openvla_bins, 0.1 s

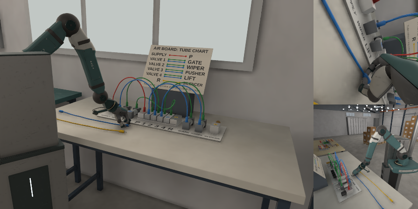R -162 125 1305, 41 91 6, 41 -25 88, 0, tips 18 35 105, 18 58 107, 6 43 64. Base. Camera 502, 4 -96 -29

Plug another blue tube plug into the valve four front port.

128 123 126 129 129 129 0 128 127 128 128 129 128 128 128 128 128 128 128
